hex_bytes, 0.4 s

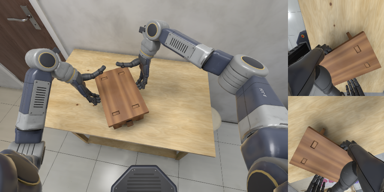R -78 483 414, -83 44 -33, 44 89 7, 96, tips 15 -36 107, 21 129 108, 4 128 109, -13 131 104, -30 123 86. L -176 482 375, 83 42 37, 34 -90 26, 96, tips 15 36 106, 21 -129 107, 4 -128 109, -12 -131 104, -30 -124 84. Base. Head 0 57. Camera 689, 0 84 54, 100 0 0

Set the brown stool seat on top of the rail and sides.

75777D5E48008008000008008008008008197E680F82E7F980080080080080080086081969F8008008000008008008008007EF7F68047E5801800800800800800800800800800800800
